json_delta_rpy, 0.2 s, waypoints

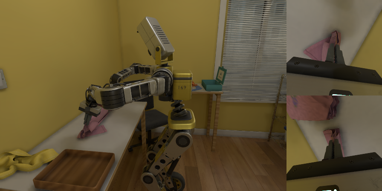R 477 -89 897, 37 0 -93, -93 0 -37, 4. L 477 252 897, 38 0 -93, 93 0 38, 4. Base. Camera -11 1026 1302, 18 -94 -29, -98 -18 -4

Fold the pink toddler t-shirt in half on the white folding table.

{"right": {"position": {"x": -35.3, "y": -1.2, "z": -35.0}, "rotation": {"roll": 0.0, "pitch": -2.3, "yaw": 0.0}, "grip": 0.00}, "left": {"position": {"x": -35.3, "y": -1.2, "z": -35.0}, "rotation": {"roll": 0.1, "pitch": -2.2, "yaw": 0.0}, "grip": 0.02}}
